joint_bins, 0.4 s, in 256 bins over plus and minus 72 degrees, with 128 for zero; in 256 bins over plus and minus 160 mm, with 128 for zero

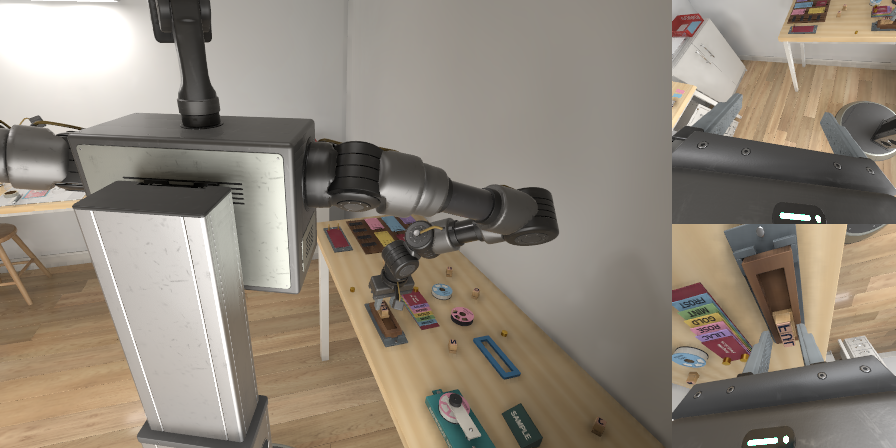R joints 48 70 -99 131 -31 -48 99, 315 -337 861, 31 12 -94, -39 92 -1, 36. L joints 66 126 -71 128 -29 35 -134, 308 497 1219, 60 -52 -61, -80 -47 -39, 110. Torso joints 848. Base. Camera -548 -306 1561, 88 12 -46, 13 -99 1

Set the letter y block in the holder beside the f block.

159 103 123 114 77 140 132 83 128 128 128 128 128 128 128 255 128 128 128 128
